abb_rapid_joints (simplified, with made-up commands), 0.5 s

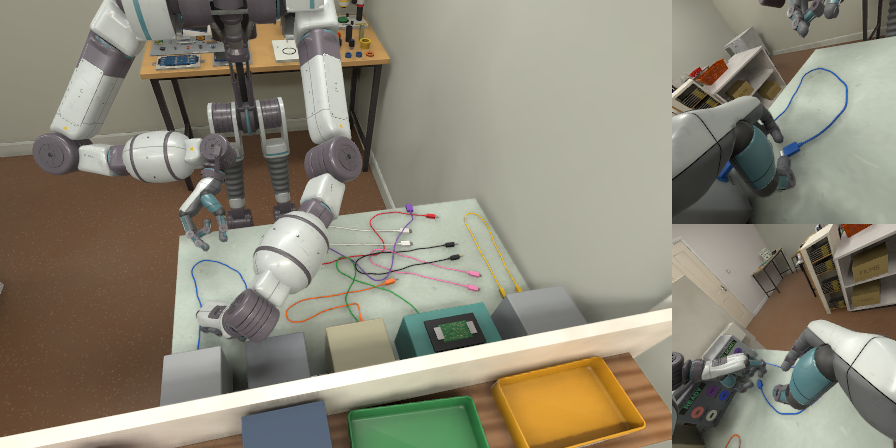R joints 35 43 -70 135 -28 -102 169, 505 -123 128, 82 32 -47, 26 -95 -19, 15, tips 21 33 153, 23 83 155, 9 54 92. L joints 68 3 -55 50 80 -87 -88, 713 -114 12, -2 1 -100, 54 84 0, 14, tips 24 -34 133, 26 -83 135, 9 -55 92. Torso joints 536. Base. Camera 1180 28 943, -63 17 -76, 21 98 4
T_ROB_R: MoveAbsJ [34.8,42.9,-70.5,134.9,-28.4,-102.1,168.7], v10, fine, tool0;
T_ROB_R: g_MoveTo 15.2;
T_ROB_R: Set_thumb [21.3,32.8,153.0];
T_ROB_R: Set_index [22.8,82.9,154.7];
T_ROB_R: Set_middle [8.8,53.9,92.5];
T_ROB_L: MoveAbsJ [67.7,3.2,-54.7,50.1,79.8,-86.8,-88.1], v10, fine, tool0;
T_ROB_L: g_MoveTo 14.3;
T_ROB_L: Set_thumb [24.1,-34.0,133.3];
T_ROB_L: Set_index [25.7,-82.6,135.2];
T_ROB_L: Set_middle [8.8,-54.8,92.4];
Set_torso [535.7];
Set_base [0.0,0.0,0.0];

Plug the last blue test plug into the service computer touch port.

T_ROB_R: MoveAbsJ [34.9,42.9,-70.5,134.9,-28.3,-102.1,168.7], v10, fine, tool0;
T_ROB_R: g_MoveTo 15.5;
T_ROB_R: Set_thumb [21.4,33.2,153.4];
T_ROB_R: Set_index [22.6,83.3,154.8];
T_ROB_L: MoveAbsJ [67.3,2.4,-54.9,47.8,79.5,-86.3,-90.3], v40, fine, tool0;
T_ROB_L: g_MoveTo 14.4;
T_ROB_L: Set_thumb [24.1,-33.8,133.3];
T_ROB_L: Set_index [25.3,-82.8,135.1];
T_ROB_L: Set_middle [8.8,-54.1,91.6];
